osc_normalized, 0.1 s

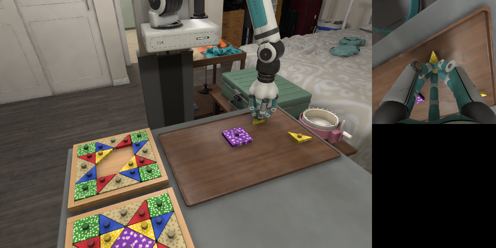R 454 279 34, 0 0 -100, 97 23 0, 12, tips 0 -13 147, 15 -5 148, 9 13 147, -7 11 148, -10 -3 149. Base. Camera 1124 -172 537, -80 18 -58, 25 97 -4

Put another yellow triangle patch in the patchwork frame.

[0.002, 0.000, 0.032, 0.000, 0.000, 0.000, 1.00, 0.000, 0.006, -0.007, -0.016, 0.005, -0.008, -0.006, -0.006, -0.007, 0.002, -0.014, -0.010, 0.017, 0.006, -0.007, 0.000, 0.000, 0.000]
